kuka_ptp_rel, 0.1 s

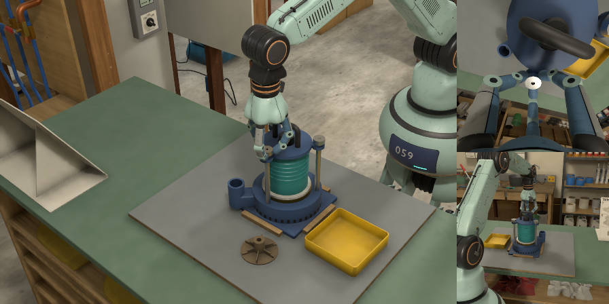R joints 14 31 74 1 68 -94, 563 -134 1083, 1 0 -100, 17 98 0, 21, tips 0 -18 145, 16 10 146, -17 10 146. Torso joints 302. Camera 1331 507 1802, -58 -57 -58, -67 74 -6

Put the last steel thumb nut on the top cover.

PTP_REL {A1 0.02, A2 -0.04, A3 0.06, A4 0.03, A5 -0.06, A6 0.45}
GRIP(6.6)
SET_index({index_x -1.7, index_y 0.3, index_z -0.1})
SET_middle({middle_x 1.0, middle_y -1.0, middle_z 0.0})
